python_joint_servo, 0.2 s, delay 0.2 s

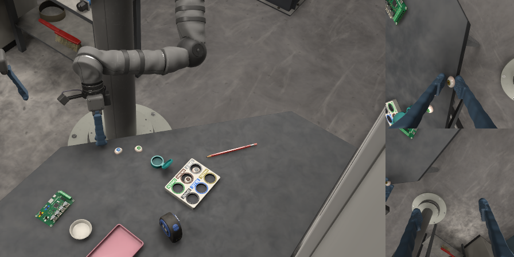R joints 90 57 -85 105 130 -116 76, 510 -307 995, 0 0 -100, 19 -98 0, 124. L joints 48 6 -69 95 67 -125 32, 532 -42 818, 42 6 -90, -89 -14 -43, 20. Camera 1432 62 2048, -60 12 -79, 10 99 7
right.servo_j([1.568, 1.000, -1.488, 1.836, 2.264, -2.022, 1.320])
right.gripper.move(0.124)
left.servo_j([0.839, 0.111, -1.208, 1.661, 1.166, -2.190, 0.563])
left.gripper.move(0.020)

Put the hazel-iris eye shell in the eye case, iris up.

left.gripper.move(0.008)
